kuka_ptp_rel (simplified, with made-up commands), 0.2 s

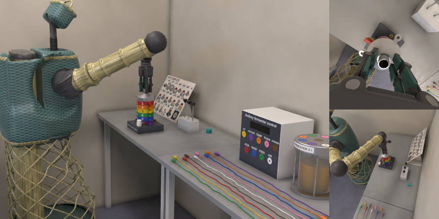R joints 125 36 66 119 -66 -76 57, 605 -62 264, 0 0 -100, 29 -96 0, 40. Torso joints 571. Base. Camera -618 -2487 780, 48 85 -23, 87 -49 2

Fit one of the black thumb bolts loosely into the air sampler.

PTP_REL {A1 0.99, A2 0.02, A3 0.33, A4 -0.31, A5 1.15, A6 -0.69, A7 -0.41}
